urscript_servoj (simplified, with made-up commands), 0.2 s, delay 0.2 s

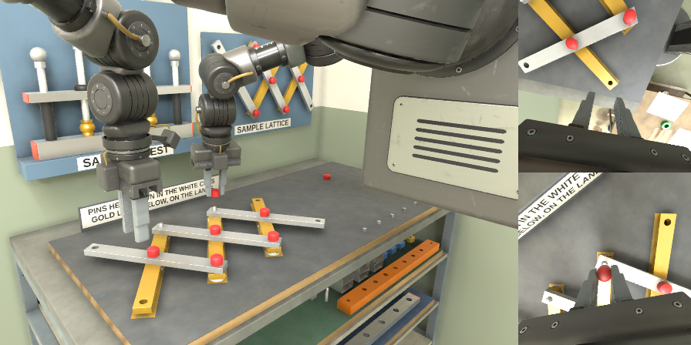R joints 90 -8 -120 53 -65 8 -1, 641 -45 106, 16 -8 -98, -41 -91 0, 23. L joints 105 35 -122 115 -64 1 -106, 470 259 162, 0 0 -100, -100 6 0, 32. Torso joints 875. Camera -56 524 433, 66 -69 -30, -72 -70 1
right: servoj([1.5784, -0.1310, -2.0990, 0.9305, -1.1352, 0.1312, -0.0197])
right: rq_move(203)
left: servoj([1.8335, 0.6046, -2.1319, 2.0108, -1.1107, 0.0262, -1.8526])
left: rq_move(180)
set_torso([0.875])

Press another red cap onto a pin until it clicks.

right: servoj([1.5790, -0.1321, -2.0949, 0.9419, -1.1342, 0.1250, -0.0173])
right: rq_move(254)
left: servoj([1.8337, 0.6057, -2.1321, 2.0117, -1.1105, 0.0255, -1.8530])
